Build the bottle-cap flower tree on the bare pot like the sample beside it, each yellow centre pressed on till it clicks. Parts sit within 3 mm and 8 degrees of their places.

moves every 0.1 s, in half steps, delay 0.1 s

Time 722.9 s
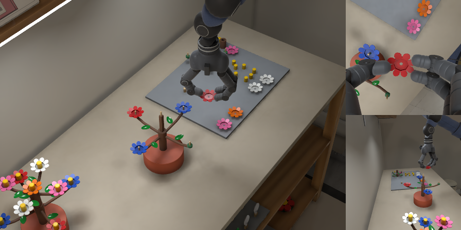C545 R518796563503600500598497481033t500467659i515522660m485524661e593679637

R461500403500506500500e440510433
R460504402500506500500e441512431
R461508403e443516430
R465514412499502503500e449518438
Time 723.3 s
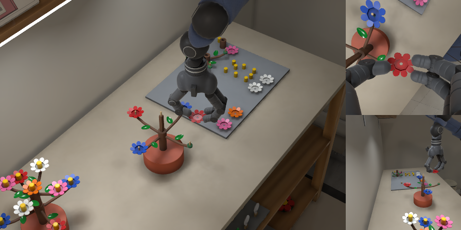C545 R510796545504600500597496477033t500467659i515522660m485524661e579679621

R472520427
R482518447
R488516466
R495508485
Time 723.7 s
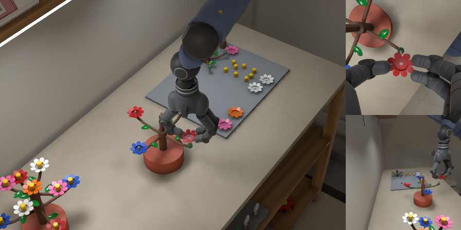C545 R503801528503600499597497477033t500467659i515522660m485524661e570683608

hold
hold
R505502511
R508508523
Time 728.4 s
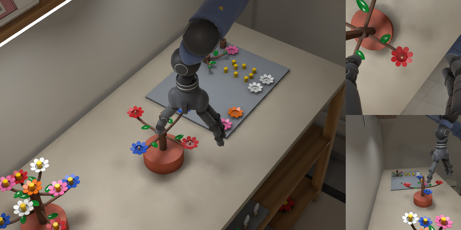C545 R503800532503600499597497477150t500412677i515586679m485586679e571683611

R561476489t500509499i500490499m500490499e522482518
R583478490t500507499i500490499m500490499
R598482496t500506499i500490499m500489499
R604488509501502497500t500506500i500489500m500488500
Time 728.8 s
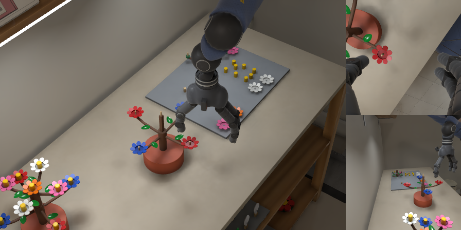C545 R518795530502600499597498477124t500425677i515571678m485572678e576679615

R604492520501504497500t500507500i500488500m500487500e541494554
R600500535499504498500t500508500i500487500m500487500e547498562
R592504550t500508500i500488500m500488500e554504572
R582510566501502497500t500508500i500488500m500488500e556512577
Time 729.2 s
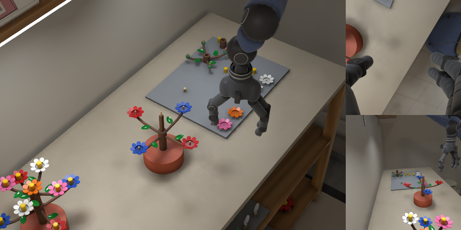C545 R540795536501600499597498474102t500433677i515558678m485557678e585677627

R571514575501504497500t500509500i500488500m500487500e561518578
R557516584501504497500t500509500i500488500m500488500e566522579
R545518591501504497500t500510500i500488500m500488500e569526580
R533522593t500510500i500488500m500488500e569528576
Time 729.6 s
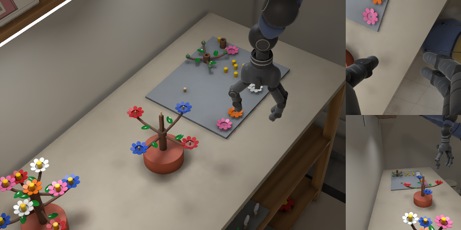C545 R554798554502600499596498472078t500443677i515544678m485543678e599680644

R521522596502502499500t500511500i500488500m500488500e569532571
R511524599502504499500t500512500i500488500m500488500e570514555
R505524599t500512500i500488500m500488500e571498544
R498524598503502501500t500512500i500488500m500488500e564510543
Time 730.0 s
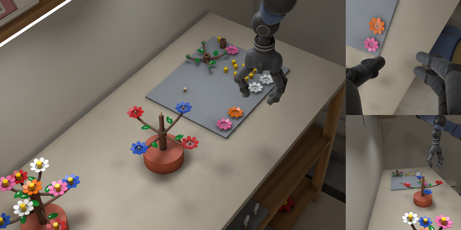C545 R558804576503600498595497469051t500456677i515530678m485529678e615685659

R490524597501504502500t500512500i500495500m500495500e555530543
R482526599t500512500i500495500m500495500e548536541
R479526596503504501500t500512500i500496500e541534536
R475526593503504501500t500502500i500499500m500499500e531534529
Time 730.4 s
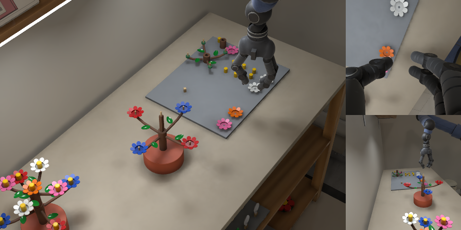C545 R556810599502600498595497468028t500470677i515522678m485521678e629689668

R469526594t500503499i500495499m500496499e525532526
R466528593503502501500t500504500i500499500m500499500e519530522
R463530590503504501500t500505500e513530518
R459530588t500504500e505532515
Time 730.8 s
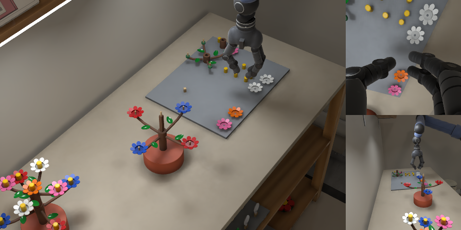C545 R550817620503600498594497465020t500476676i515518678m485518678e635696674

R457530587504502503500t500501500i500499500m500499500e499542516
R459534581t500503499i500497499m500497499
R462536571t500501500i500499500m500499500
R470532554t500501500i500501500m500501500
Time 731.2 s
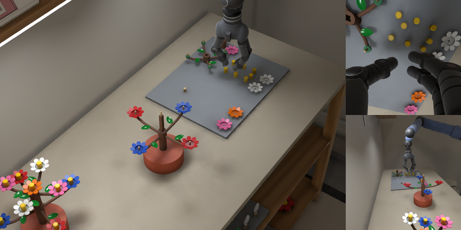C545 R541825640503600499593497464016t500479676i515517678m485517678e635703677

R481524531
R493516512
R499504503501502502500
hold
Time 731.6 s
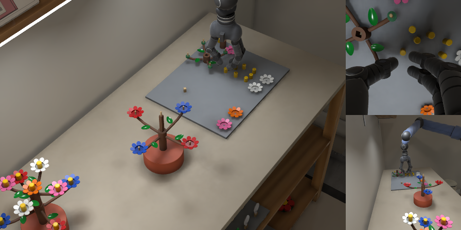C545 R538831646502600499593498464017t500479676i515519678m485519678e633707678

hold
hold
R499498498
hold
R498498496
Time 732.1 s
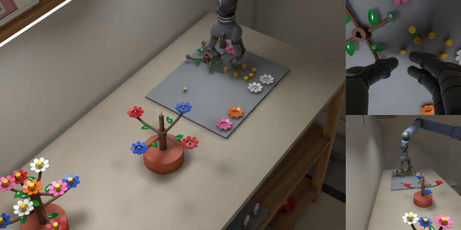C545 R537831646502600499593498463017t500479676i515519678m485519678e633707678

hold
hold
hold
R503506501
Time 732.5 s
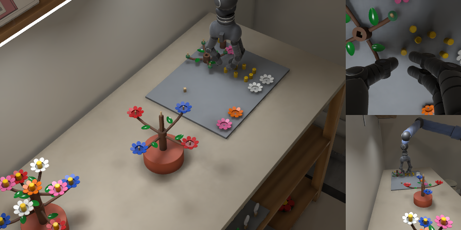C545 R537831646502600499593498463017t500479676i515519678m485519678e633707678

R504516503
R504524503
R502524499e494512501
R503518496
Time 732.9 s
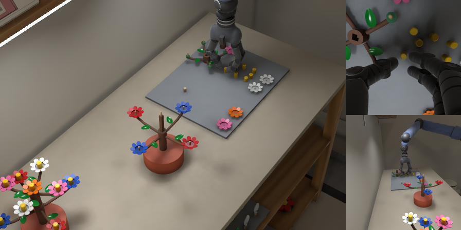C545 R537835647502600499593498463017t500479676i515519678m485519678e632709678

R503510496
R502506499
R500504500
hold
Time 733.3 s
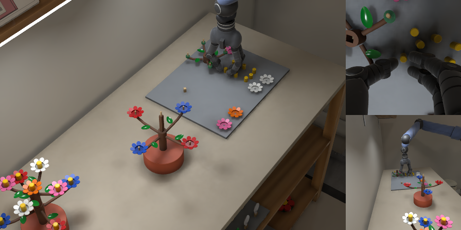C545 R538838647502600499593498463017t500479676i515519678m485519678e632710678

hold
Rt500503500i500496500m500497500
Rt500504500m500496500
Rt500504500i500496500m500496500
Rt500504500i500495500m500496500
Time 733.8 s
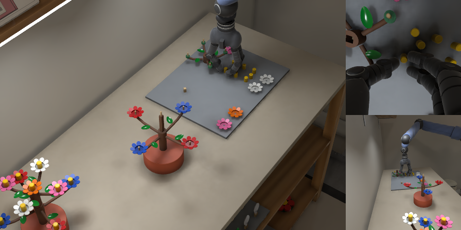C545 R538839647502600499593498463013t500481676i515517678m485517678e632711678

Rt500504500m500496500
Rt500501500i500499500m500496500
Rt500499500i500501500m500496500
Rm500495500
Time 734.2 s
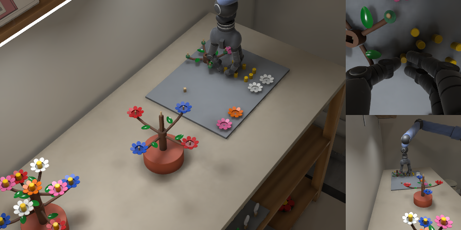C545 R538839647502600499593498463006t500484677i515514678m485512678e632711678

hold
Rt500502499i500498499m500500499
Rt500503499i500497499m500501499
R501492497
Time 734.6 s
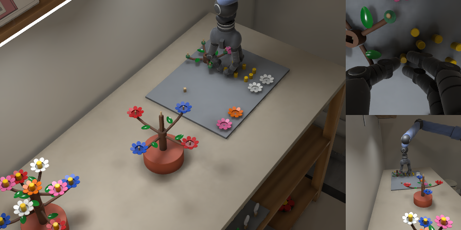C545 R538839647502600499593498463005t500483676i515515678m485509677e632711678

R503484496
R503478496
R501474497i500497499
R499472498
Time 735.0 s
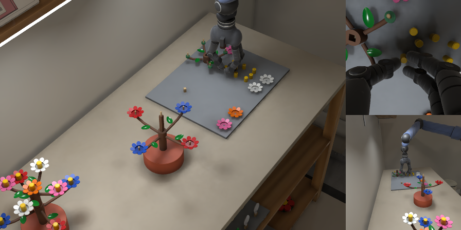C545 R538836647502600499593498463005t500484676i515514678m485510677e632710678

R502474499
R502484499
R501492497
hold
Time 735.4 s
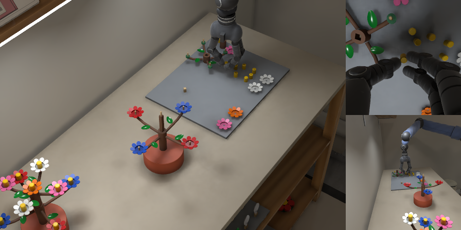C545 R538832647502600499593498463005t500484676i515514678m485510677e634708678

hold
hold
hold
R501496497
hold
R503496496
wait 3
R498482496
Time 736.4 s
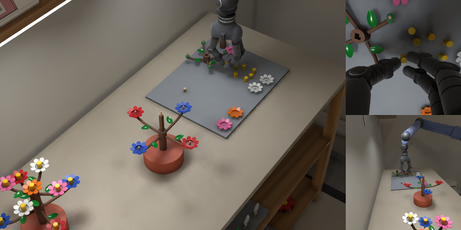C545 R538832647502600499593498463005t500484676i515514678m485510677e634708678

R497466493
R486448480e487472486
R474436468
R459430451
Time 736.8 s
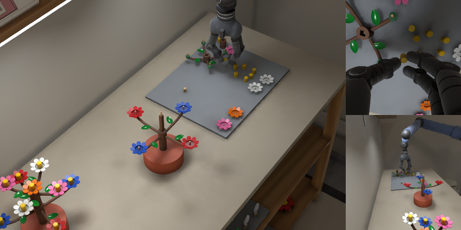C545 R536825645502600499593498463005t500484676i515514678m485510677e633704677

R449436438502502499500
R441444431502504499500
R437452428500504500500e434472454
R438456425497504499500e432474450
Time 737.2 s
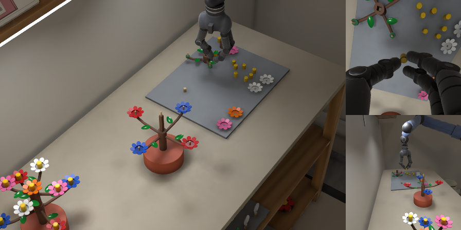C545 R527813635502600500593498462005t500484676i515514678m485510677e622697669

R438460425500504500500
R435464422500504500500e430482445
R434466421500504500500e432462430
R435470422501504502500e435464427
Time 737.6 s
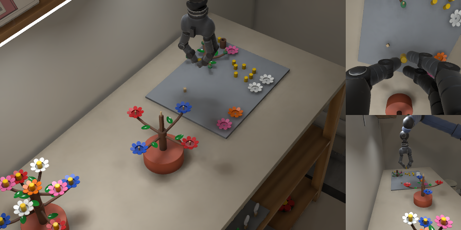C545 R511803617502600499591497459005t500484676i515514678m485510677e607690657

R435470422501504502500e435482433
R433474423498504501500e434496436
R430478422498504501500
R433482419501504502500
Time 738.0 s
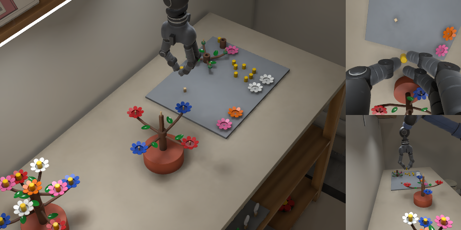C545 R495797600502600499590497456005t500484676i515514678m485510677e592684640

R432484417501504502500
R433488419
R431490420501504502500e437510417
R434496421e439512414
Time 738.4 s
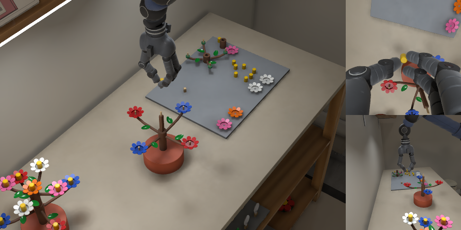C545 R480794583502600499589497454005t500484676i515514678m485510677e578685624

R434500421500502500500e442510406
R439508427e450506404
R446512437e457514418
R464514455e470524450
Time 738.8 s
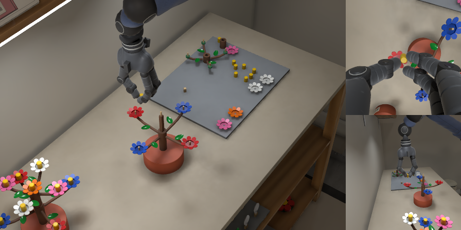C545 R465795566503600499588497452005t500484676i515514678m485510677e565686603

R479514474499502503500e479522474
R492508488
R499500494501500502500
hold
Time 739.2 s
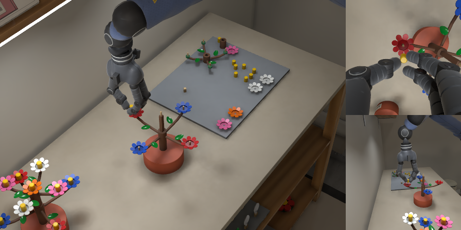C545 R459798560502600499587497451005t500484676i515514678m485510677e561688595

hold
R507502510
R513506523
R515512522
